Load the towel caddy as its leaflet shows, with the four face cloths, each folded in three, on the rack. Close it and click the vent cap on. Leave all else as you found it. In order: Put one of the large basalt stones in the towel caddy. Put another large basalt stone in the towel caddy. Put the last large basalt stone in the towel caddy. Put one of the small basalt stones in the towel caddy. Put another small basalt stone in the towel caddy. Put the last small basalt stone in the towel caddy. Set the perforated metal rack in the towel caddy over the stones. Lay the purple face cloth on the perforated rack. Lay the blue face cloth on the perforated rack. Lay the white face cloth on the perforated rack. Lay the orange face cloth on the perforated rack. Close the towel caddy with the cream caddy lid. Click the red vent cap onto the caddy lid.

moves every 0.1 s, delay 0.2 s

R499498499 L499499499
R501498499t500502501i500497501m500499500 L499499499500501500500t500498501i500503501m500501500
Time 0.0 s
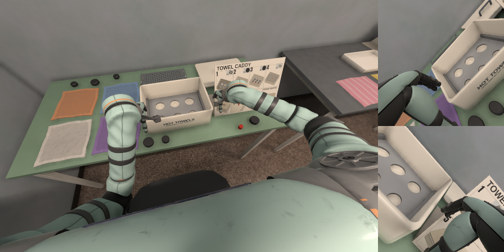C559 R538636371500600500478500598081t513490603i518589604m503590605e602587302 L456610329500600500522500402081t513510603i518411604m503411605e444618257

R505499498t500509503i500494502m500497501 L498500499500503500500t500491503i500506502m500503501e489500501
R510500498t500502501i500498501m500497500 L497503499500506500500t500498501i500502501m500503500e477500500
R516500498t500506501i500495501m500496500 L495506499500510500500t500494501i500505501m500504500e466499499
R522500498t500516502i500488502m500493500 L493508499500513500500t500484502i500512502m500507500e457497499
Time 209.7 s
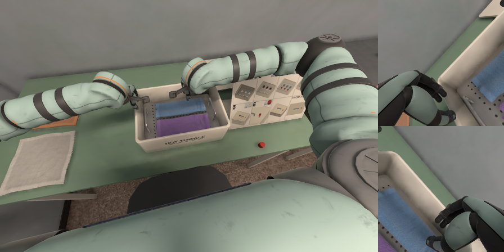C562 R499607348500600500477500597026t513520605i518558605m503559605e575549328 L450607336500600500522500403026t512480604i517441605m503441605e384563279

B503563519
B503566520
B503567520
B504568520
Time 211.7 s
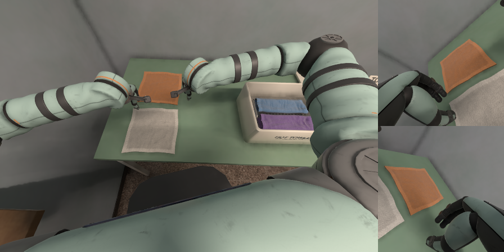C562 R500607348500600500477500597026t513520605i518558605m503559605e579550328 L450607337500600500522500403026t512480604i517441605m503441605e387562281

R497501498t500497500i500503500m500502500 L497501499500501500500t500504500i500497500m500496500
R496505497500501500500t500492500i500509500m500508500 L496505500t500509500i500491500m500491500
R494510496500503500500t500488500i500512500m500511500 L494510501500503500500t500511500i500489500m500489500
R491515495500504500500 L490515502500504500500
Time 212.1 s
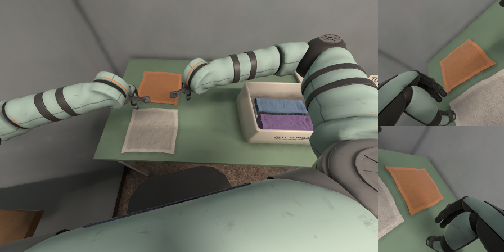C562 R499608348500600500478500597028t513519605i518560605m503560605e578551328 L450608337500600500522500402029t512482604i517440605m503440605e387563280

R487520494501505500500 L486520503500505500500
R485523493501506500500m500502500 L484523503500506500500
R485523493500506500500 L484523503501506500500
R485523493500506500500 L485523503501505500500
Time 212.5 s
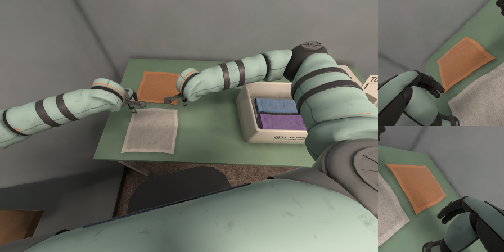C562 R494616346500600500484500599049t513508605i518570605m503570605e570557329 L444616338500600499515500401048t512491604i517430605m503430605e384567274

R485523493501506500500 L485523503500505500500
R486523493501505501500 L485523503500506500500
R486523493500505501500 L485523503500506500500
R487523493500505500500 L486524503500505500500
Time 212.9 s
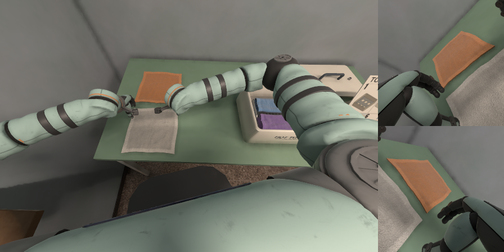C562 R487627344501600500494500600050t513508605i518571605m503570606e560566328 L437627340500600500506500400049t512491604i517430605m503430605e382571269

R490525494500504500500 L489525503500504500500
R493526496500503500500e486515494 L493526501501503500500
R497524498e491512494 L497524500
R500520499e496511495 L500521500
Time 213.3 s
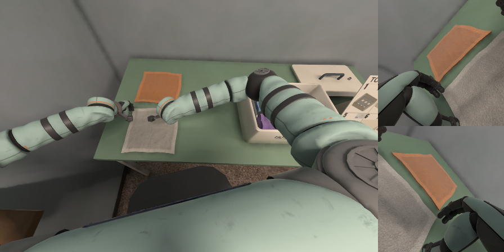C562 R482639341501600500501500600050t513508605i518571605m503570606e553574325 L431639342500600500499500400049t512491604i517430605m503430605e382575266

R502514499e498508496 L501514499500500500500
R502508499e499505498 L502508499
R501502499 L501502500
hold
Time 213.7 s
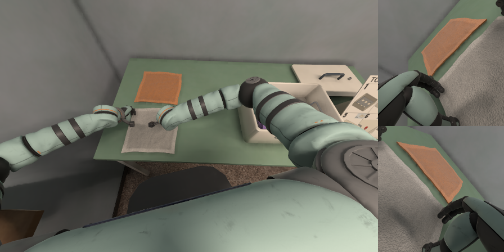C562 R482647341501600500501500600050t513508605i518571605m503570606e551577324 L431647342500600500498500400049t512491604i517430605m503430605e384579265

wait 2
R501499499 L501498499
hold
L502498499
R502499500
hold
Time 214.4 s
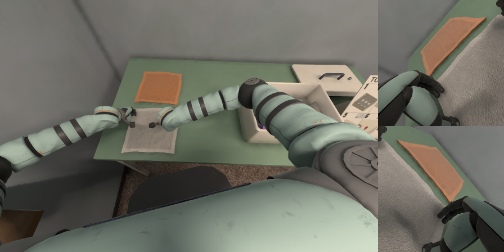C562 R481648341501600500501500600050t513508605i518571605m503570606e551577324 L431648342500600500498500400049t512491604i517430605m503430605e384579265

R501499499
hold
hold
R501500499501501501500 L501500499
R501502499 L501502499
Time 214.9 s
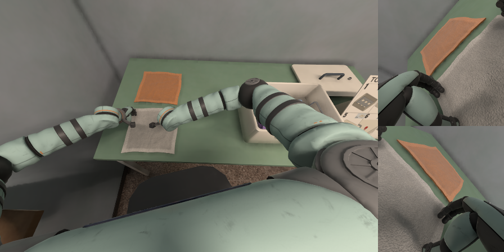C562 R482648341501600500501500600050t513508605i518571605m503570606e551578324 L431648342500600500498500400049t512491604i517430605m503430605e384579265

R502503499 L502504499
R502503499 L502503499
L501501499
hold
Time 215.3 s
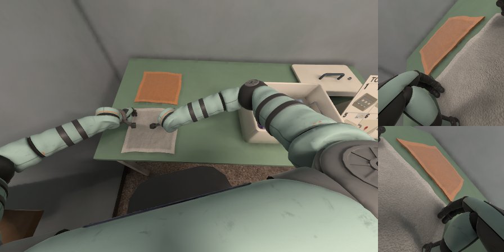C562 R482650341500600500502500600050t513508605i518571605m503570606e551579323 L431650342500600500498500400049t512491604i517430605m503430605e384581265

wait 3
R501499500
R501500500 L501499500
R500501499 L501500500
R500501499 L501500499
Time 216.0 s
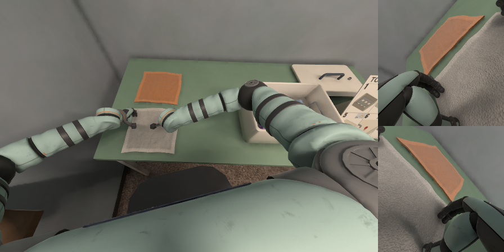C562 R482650341500600500502500600050t513508605i518571605m503570606e551579323 L431650342500600500498500400049t512491604i517430605m503430605e385581265

R501501499
R501501499 L501499499
L501500499
L501501499
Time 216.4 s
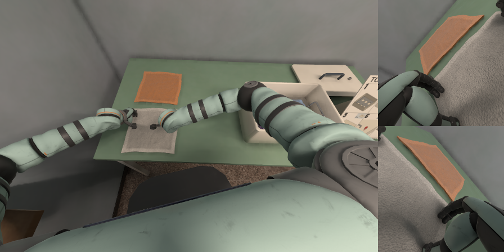C562 R482651341500600501502499600050t513508605i518571605m503570605e551579323 L432651342500600500498500400049t512491604i517430605m503430605e385581266

R501501499 L501502500
hold
Lm501499500
hold
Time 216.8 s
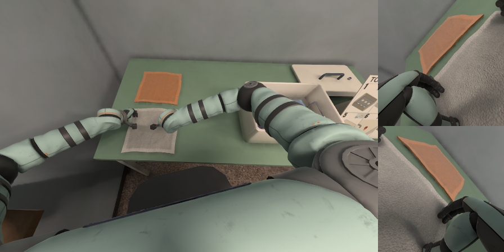C562 R482651341500600501502499600050t513508605i518571605m503571605e551580323 L432651342500600500498500400049t512492604i517430605m503430605e385582266

hold
Lt501500500
R501502499 Li501499500
Ri500499501 Li501499501m500499501
R501501499m501501500
hold
R501501500i500499500 Lt501501500m500498500
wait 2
Ri500500499 Li500499499
hold
Rt501500500m499500501 Lt501501501
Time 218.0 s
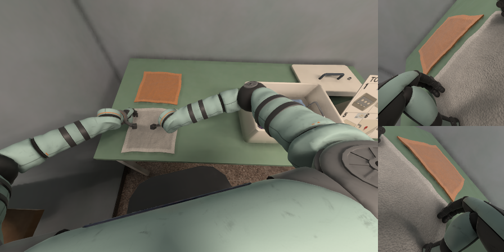C562 R482651341500600501502499600050t513508605i518571605m504571605e551580323 L432651342500600501498501400050t513492604i518429605m504429605e385582266

hold
Rt500503500i500496500m499498500 Lt501497500i500503500m500502500
Rt500505500i500494500m500495500 Li500506500m500505500
Lt500497499
R501502499t500505500i500495500m500495500 Lt500496500i500505500m500505500
Rt500505500i500495500m500495500 Lt500495500i500505500m500505500
